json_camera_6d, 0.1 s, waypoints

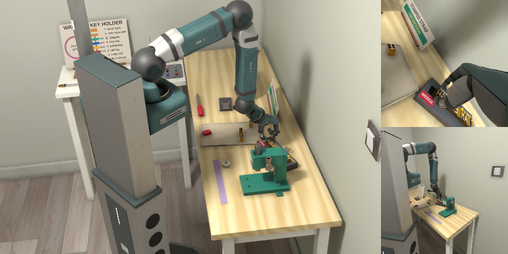R 319 44 2026, 10 83 55, 90 -31 30, 17, tips 16 25 125, 15 69 126, 6 44 72. Base. Camera 1275, -7 -82 -57
{"arm": {"position": [0.319, 0.044, 2.026], "rotation": [-0.422, -0.466, 0.778, 0.902, -0.307, 0.305], "gripper": 0.017, "thumb": [0.016, 0.025, 0.125], "index": [0.015, 0.069, 0.126], "middle": [0.006, 0.044, 0.072]}, "base": [0.000, 0.000, 0.000]}

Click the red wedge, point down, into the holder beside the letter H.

{"arm": {"position": [0.278, 0.033, 2.030], "rotation": [-0.563, -0.333, 0.756, 0.807, -0.416, 0.418], "gripper": 0.018, "thumb": [0.016, 0.025, 0.124], "index": [0.015, 0.069, 0.125], "middle": [0.006, 0.044, 0.074]}, "base": [-0.001, 0.000, 0.000]}
